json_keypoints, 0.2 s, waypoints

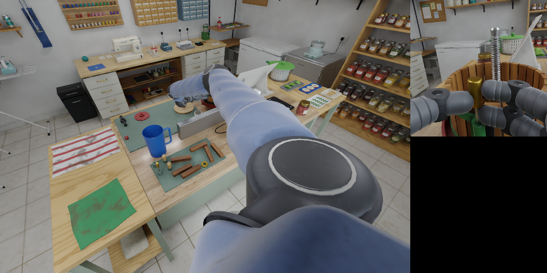R 825 -1022 176, 2 -99 -11, -99 -1 -13, 6, tips 0 -17 158, 15 12 160, -15 10 160. Base. Head -53 43. Camera 108 -77 812, 44 -58 -69, -80 -60 0
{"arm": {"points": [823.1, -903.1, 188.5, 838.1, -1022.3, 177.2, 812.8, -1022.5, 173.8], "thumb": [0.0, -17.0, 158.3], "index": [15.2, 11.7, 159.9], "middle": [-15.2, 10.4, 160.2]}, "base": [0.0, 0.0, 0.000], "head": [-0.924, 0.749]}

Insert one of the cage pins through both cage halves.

{"arm": {"points": [823.0, -903.1, 188.6, 835.2, -1022.4, 176.9, 815.4, -1022.5, 174.2], "thumb": [0.0, -15.5, 158.3], "index": [15.2, 9.3, 158.9], "middle": [-15.2, 8.1, 159.1]}}
